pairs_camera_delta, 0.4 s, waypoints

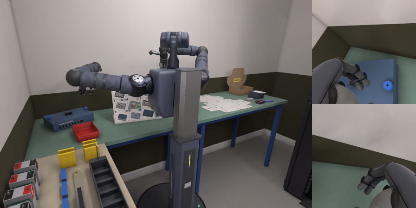R 49 -259 1514, -1 95 31, 8 -31 95, 30, tips 15 24 124, 24 69 125, 6 69 125, -10 40 66, -21 39 60. L -516 -78 1346, 4 95 31, 99 1 -16, 30, tips 15 -24 124, 24 -70 125, 6 -70 125, -10 -40 66, -21 -39 59. Base. Camera 547, 1 -95 -31

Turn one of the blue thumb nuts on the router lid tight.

R: position x=+0 y=+0 z=+0 rotation rx=-0.1 ry=+0.0 rz=-0.1 thumb thumb_x=-1 thumb_y=+0 thumb_z=+0 ring ring_x=+0 ring_y=+0 ring_z=-1 little little_x=+0 little_y=+0 little_z=+0 | L: position x=+0 y=+0 z=+0 rotation rx=-0.1 ry=+0.0 rz=-0.1 grip=+1 thumb thumb_x=+0 thumb_y=-1 thumb_z=+0 index index_x=+0 index_y=+0 index_z=+0 middle middle_x=+0 middle_y=+0 middle_z=+0 ring ring_x=+0 ring_y=+0 ring_z=+0 little little_x=+1 little_y=+0 little_z=+0 | base forward=+66 left=+0 turn_left=+0.0
